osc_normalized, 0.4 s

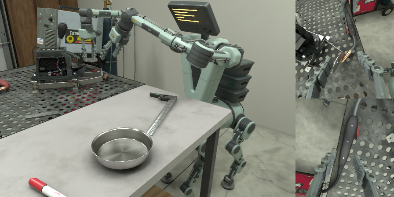R 612 -355 75, 0 0 -100, 95 32 0, 45. L 593 -103 137, 17 -61 -77, -96 -27 1, 66. Camera 1043 986 400, -48 -78 -39, -85 52 1

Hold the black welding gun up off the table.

[0.000, 0.000, 0.000, 0.000, 0.000, 0.000, 0.22, -0.150, -0.340, 0.058, -0.318, -0.111, -0.043, -0.13]
